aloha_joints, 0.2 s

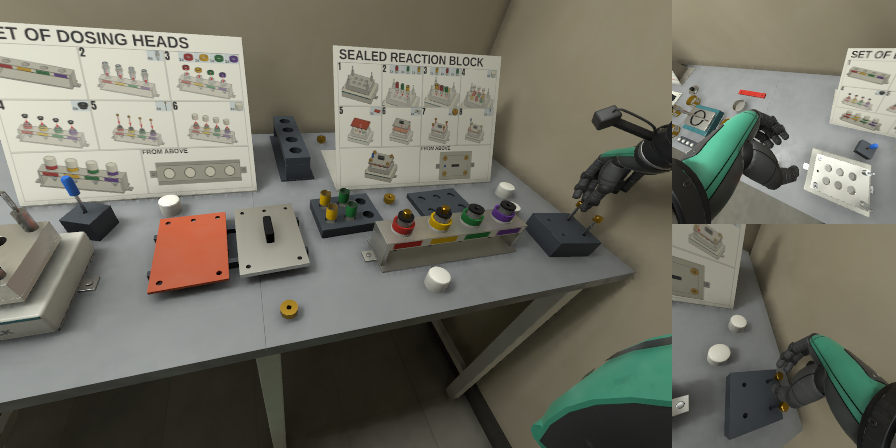R joints 49 121 -56 93 90 -43 42, 370 -712 95, 1 0 -100, 61 -79 0, 25, tips 15 27 125, 23 67 126, 7 67 125, -10 40 66, -21 40 59. L joints 130 50 -79 59 84 -98 45, 615 380 337, -5 -36 -93, -84 -48 23, 44, tips 15 -17 124, 21 -76 125, 4 -76 125, -12 -76 122, -28 -78 110. Torso joints 163. Base. Head -26 30. Camera 182 -40 390, 64 -38 -67, -43 -90 10
[2.261, 0.881, -1.378, 1.029, 1.462, -1.709, 0.787, 0.46, 0.015, -0.017, 0.124, 0.021, -0.076, 0.125, 0.004, -0.076, 0.125, -0.012, -0.076, 0.122, -0.028, -0.078, 0.110, 0.856, 2.116, -0.985, 1.619, 1.575, -0.751, 0.738, 0.26, 0.015, 0.027, 0.125, 0.023, 0.067, 0.126, 0.007, 0.067, 0.125, -0.010, 0.040, 0.066, -0.021, 0.040, 0.059, 0.163, 0.000, 0.000, 0.000, -0.452, 0.525]

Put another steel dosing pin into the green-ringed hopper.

[2.261, 0.881, -1.378, 1.029, 1.462, -1.709, 0.787, 0.45, 0.015, -0.017, 0.125, 0.021, -0.076, 0.125, 0.004, -0.076, 0.125, -0.012, -0.076, 0.122, -0.028, -0.079, 0.110, 0.852, 2.109, -0.993, 1.617, 1.566, -0.739, 0.747, 0.26, 0.015, 0.027, 0.125, 0.023, 0.067, 0.125, 0.007, 0.067, 0.125, -0.010, 0.041, 0.066, -0.021, 0.040, 0.059, 0.163, 0.000, 0.000, 0.000, -0.452, 0.525]
